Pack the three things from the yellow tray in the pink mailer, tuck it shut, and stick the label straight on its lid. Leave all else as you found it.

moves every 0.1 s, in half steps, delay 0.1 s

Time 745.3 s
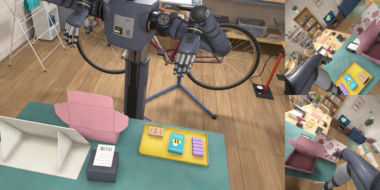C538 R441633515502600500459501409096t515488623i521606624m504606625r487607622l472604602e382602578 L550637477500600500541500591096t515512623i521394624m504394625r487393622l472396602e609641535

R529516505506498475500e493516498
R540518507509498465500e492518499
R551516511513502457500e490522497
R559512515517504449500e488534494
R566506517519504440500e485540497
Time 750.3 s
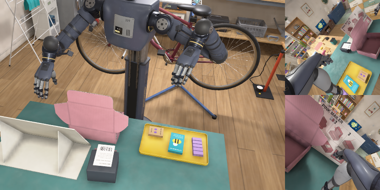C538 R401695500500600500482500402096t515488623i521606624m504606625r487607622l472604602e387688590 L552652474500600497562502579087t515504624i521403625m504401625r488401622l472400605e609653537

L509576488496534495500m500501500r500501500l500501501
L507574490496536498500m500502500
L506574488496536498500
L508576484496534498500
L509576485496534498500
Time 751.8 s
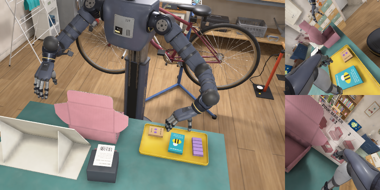C538 R401695500500600500482500402096t515488623i521606624m504606625r487607622l472604602e387688590 L559715462497599488599501488086t515503625i521403625m504403625r488403622l472402606e596681538

L505540494499518498500
L503518498499510498500
hold
hold
hold
L500520500
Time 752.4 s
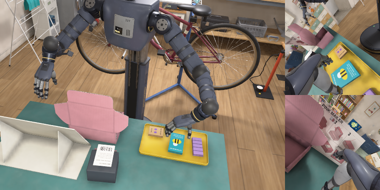C538 R401695500500600500482500402096t515488623i521606624m504606625r487607622l472604602e387688590 L560723461497599487597500476086t515503625i521403625m504403625r488403622l472402606e592682535

L498540501
L500548503
L501542502
L500534503
L498526501
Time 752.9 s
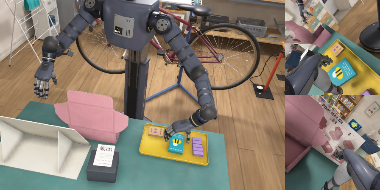C538 R401695500500600500482500402096t515488623i521606624m504606625r487607622l472604602e387688590 L560732461497599487597500476086t515503625i521403625m504403625r488403622l472402606e590684536

L500524500
L500522500
L500514500
hold
hold
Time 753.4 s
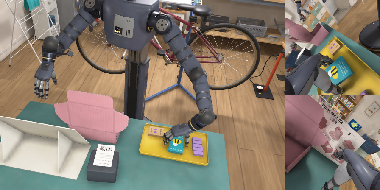C538 R401695500500600500482500402096t515488623i521606624m504606625r487607622l472604602e387688590 L560738461497599487597500476086t515503625i521403625m504403625r488403622l472402606e589686536

hold
Lt500495500i500505500m500505500r500505500l500502501
hold
Li500506500m500505500r500505500
Lt500496500i500506500m500505500r500505500l501503501
Lt500496500i500506500m500505500r500505500l501503501
Lt500496500i500507500m500505500r500505500
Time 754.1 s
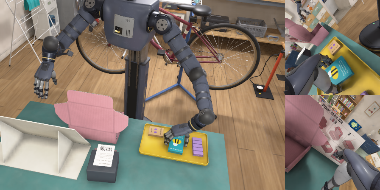C538 R401695500500600500482500402096t515488623i521606624m504606625r487607622l472604602e387688590 L560738462497599487597500476076t515499625i521407625m504409625r488409622l472405607e589686536

Lt500496500i500507501m500505500r500505500l500506502
Lt500496500i500507501m500505500r500505500l500510502
R500500500 Lt500501500m499500500r500505500
Lm500499500r500499500l500506500
Ll500504500
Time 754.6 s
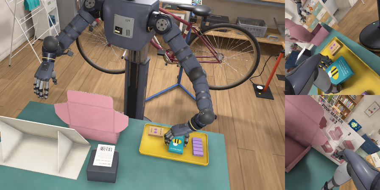C538 R401695500500600500482500402096t515488623i521606624m504606625r487607622l472604602e387688590 L560738462496599487597500476068t516496624i521412626m504414625r488415622l473416610e589686536

Ll500504500
Ll500505500
hold
Lt500492500i500503500m500502500r500501500l500495500
Lt500484500i500507500m500504500r500502500
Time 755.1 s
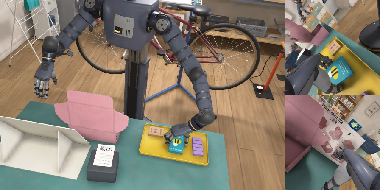C538 R401695500500600500482500402096t515488623i521606624m504606625r487607622l472604602e387688590 L560738462496599487597501476070t515497624i521413626m504413625r488413622l473422609e589686536

Lt501478499i500510500m500506499r500503500
Lt500481499i500511500m500507499
L503496500t500481499i500514500m500509499l500501500
L502482499i500514499r500504500l500502500
L497464500t500480498
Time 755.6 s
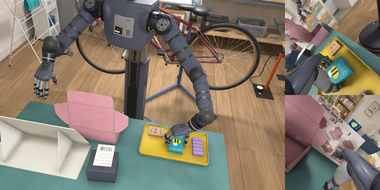C538 R401695500500600500482500402096t515488623i521606624m504606625r487607622l472604602e387688590 L560737462497599487597500476064t516493625i521414626m504414625r487414622l473417609e589686536

L492448503i500512499
L472446509
L438454518500498500500
L415464525
L408470528500498500500
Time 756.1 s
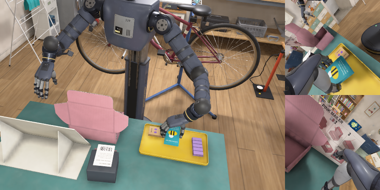C538 R401695500500600500482500402096t515488623i521606624m504606625r487607622l472604602e387688590 L550724464497599486597499477064t516494624i521415625m504415625r487415622l473418609e591685537

L407474526
L408474525501498502500
L408476525
L405478525
L404482523498498501500
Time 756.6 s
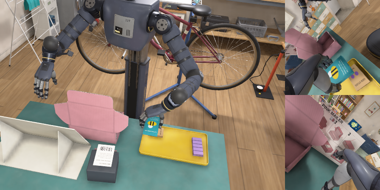C538 R401695500500600500482500402096t515488623i521606624m504606625r487607622l472604602e387688590 L525717471498599487598499479064t516494624i521415625m504415625r487415622l473418609e585689536

L405486520
L402492517501498502500
L401496513
L403500512500498500500
L403502512t499479498i500511499
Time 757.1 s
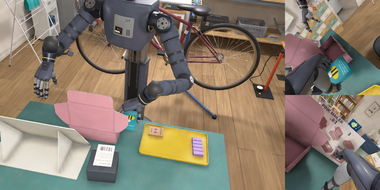C538 R401695500500600500482500402096t515488623i521606624m504606625r487607622l472604602e387688590 L498715476498599487598500480064t516494624i521415625m504415625r487415622l473418609e572694530

L402502510498498501500e428514485
L402500510e425512487
L412500510
L430502508500498500500
L456502506
